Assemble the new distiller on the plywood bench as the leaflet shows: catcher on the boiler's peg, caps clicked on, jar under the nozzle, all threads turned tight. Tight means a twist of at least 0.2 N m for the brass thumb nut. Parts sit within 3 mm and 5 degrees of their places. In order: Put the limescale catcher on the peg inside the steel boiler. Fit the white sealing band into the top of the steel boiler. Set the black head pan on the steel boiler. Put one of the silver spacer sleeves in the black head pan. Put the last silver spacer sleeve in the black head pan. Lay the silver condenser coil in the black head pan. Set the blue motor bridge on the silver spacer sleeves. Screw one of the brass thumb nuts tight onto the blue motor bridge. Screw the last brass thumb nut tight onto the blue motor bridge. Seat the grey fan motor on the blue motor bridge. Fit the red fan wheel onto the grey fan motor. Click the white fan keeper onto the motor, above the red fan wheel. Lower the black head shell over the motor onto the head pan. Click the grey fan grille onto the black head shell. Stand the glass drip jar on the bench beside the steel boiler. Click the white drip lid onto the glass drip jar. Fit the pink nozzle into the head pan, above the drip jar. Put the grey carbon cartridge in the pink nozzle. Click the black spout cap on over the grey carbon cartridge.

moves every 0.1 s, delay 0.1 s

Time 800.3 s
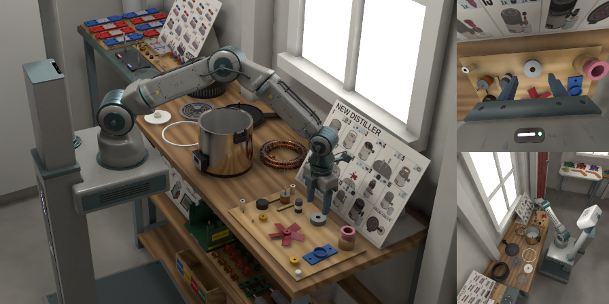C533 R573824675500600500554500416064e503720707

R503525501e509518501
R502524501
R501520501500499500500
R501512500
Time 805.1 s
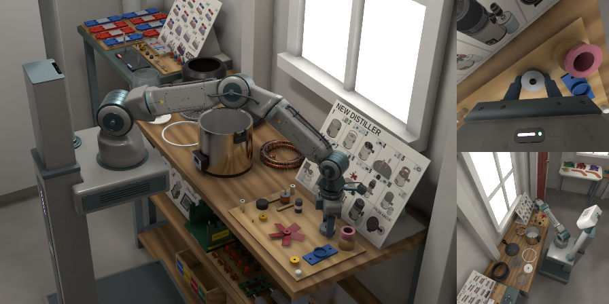C533 R580833664500600500505500400046e509734702

R472465534500495501500
R464467544500494501500
R461469548500493500500
R459471550500492500500
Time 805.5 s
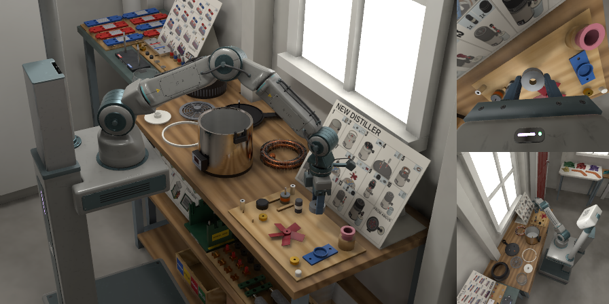C533 R570821675500600500511500401046e502718712

R459471550500492501500
R459471550500492501500
R460472550501493501500
R459472549501493501500
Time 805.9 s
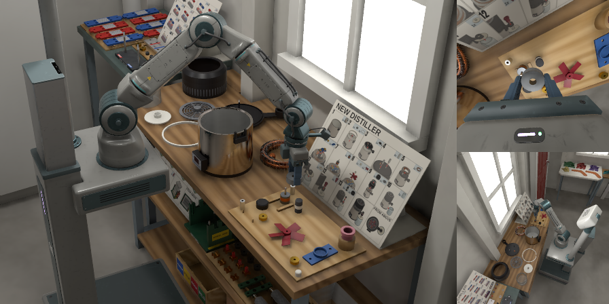C533 R551808698501600500523499403046e482694725

R460471549500493501500
R460470549500492501500
R460470549500492501500
R460472549500492501500
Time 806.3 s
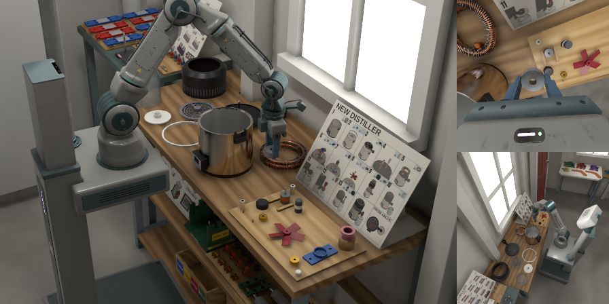C533 R537797715501600500532500405046e468684730

R459476551500493501500
R458485553500493501500
R457493553501492500500
R458500553501492500500
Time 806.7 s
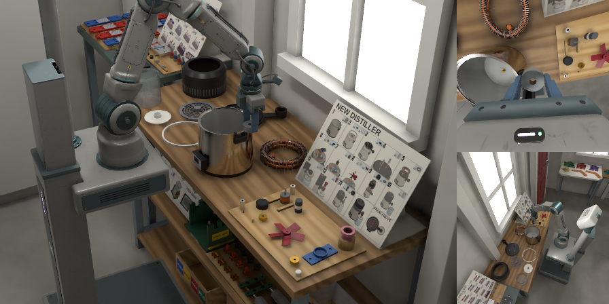C533 R517787738500600500543499410046e445675730

R460504550500492501500
R468516540500494501500
R478528528500496500500
R489539514501498500500e515509524
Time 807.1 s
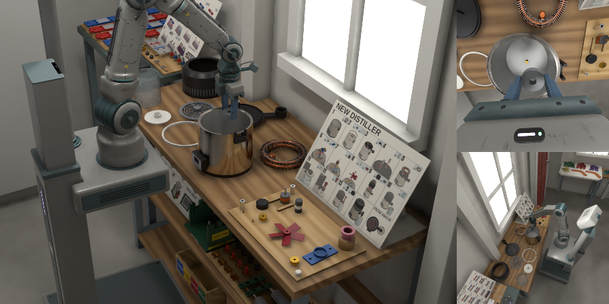C533 R502791756500600500552500414046e441674733

R496543505
R500540500
R501531499
R500517499
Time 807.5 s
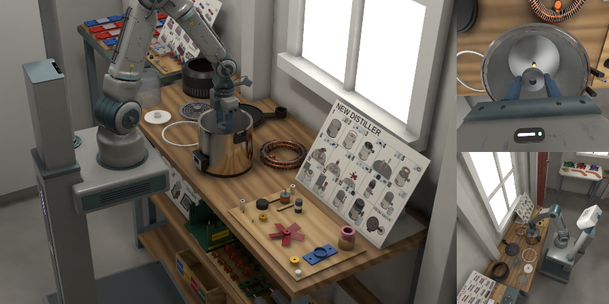C533 R500808758500600500553500415046e450679742

hold
hold
hold
hold
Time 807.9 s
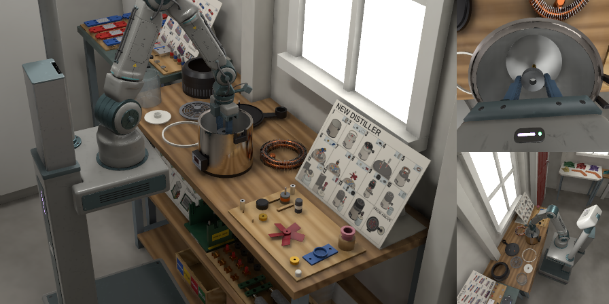C533 R500811758500600500553500415046e451680743

R502510499499499500500
R503521499
R503527499
R502524500
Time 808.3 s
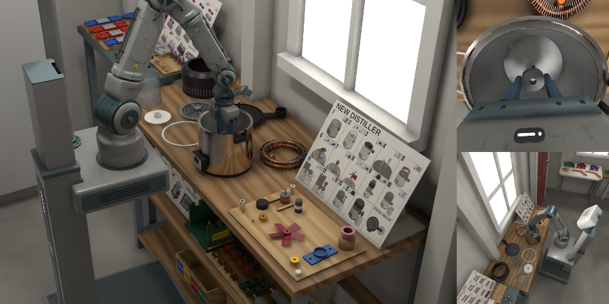C533 R500815758500600500553500415046e454682745

R500517499
R500512500500500499500
R500511500
R500513500
